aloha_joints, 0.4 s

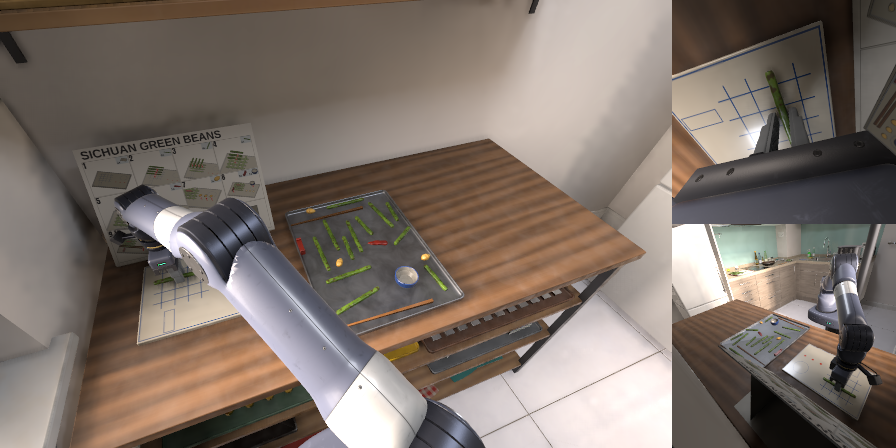R joints -33 68 36 -1 76 122, 600 354 27, 0 -1 -100, 100 3 0, 17. Torso joints 505. Base. Camera 20 130 674, 68 -22 -70, -30 -95 0
[-0.584, 1.190, 0.628, -0.012, 1.328, 2.130, 0.16, 0.505, 0.000, 0.000, 0.000]

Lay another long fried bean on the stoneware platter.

[-0.569, 1.115, 0.675, -0.012, 1.357, 2.115, 0.21, 0.505, 0.000, 0.000, 0.000]
